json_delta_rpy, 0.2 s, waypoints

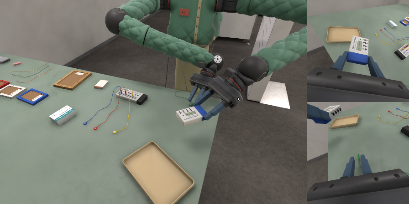R 783 138 845, 80 -28 -53, -33 -94 0, 20. L 944 184 931, 51 -64 -58, -78 -62 0, 59. Camera 1445 188 1352, -73 -27 -62, -32 95 -3

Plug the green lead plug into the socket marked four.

{"right": {"position": {"x": 14.0, "y": -4.5, "z": -17.5}, "rotation": {"roll": 0.0, "pitch": 0.1, "yaw": 0.0}}, "left": {"position": {"x": -0.5, "y": 0.2, "z": 0.2}, "rotation": {"roll": -0.1, "pitch": 0.0, "yaw": 0.0}, "grip": 0.41}}
